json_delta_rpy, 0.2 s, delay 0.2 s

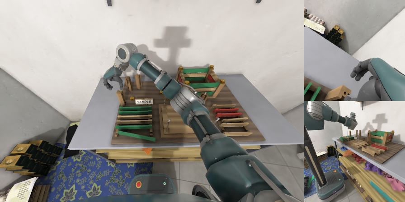R 560 180 970, 0 0 -100, 10 99 0, 44, tips 15 17 125, 24 76 125, 6 76 125, -10 40 66, -21 39 60. Base. Camera 129 -22 1366, 63 0 -77, -2 -100 -1

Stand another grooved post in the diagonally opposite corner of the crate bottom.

{"arm": {"position": {"x": -0.1, "y": -0.9, "z": 0.2}}, "base": {"forward": 0.0, "left": -2.0, "turn_left": 0.0}}
